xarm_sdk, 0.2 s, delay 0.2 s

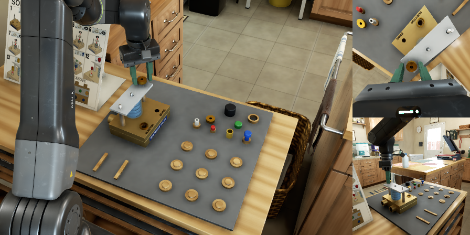R 613 121 977, 0 0 -100, -76 65 0, 38. Base. Camera -120 -365 1677, 63 32 -71, 44 -90 -1
arm.set_servo_cartesian([612.6, 121.0, 977.5, 179.9, 0.2, -130.6])
arm.set_gripper_position(294)
base.move(0.0, 0.0, 0.0)

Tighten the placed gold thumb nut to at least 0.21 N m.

arm.set_servo_cartesian([612.6, 121.8, 977.7, 179.7, 0.1, -82.6])
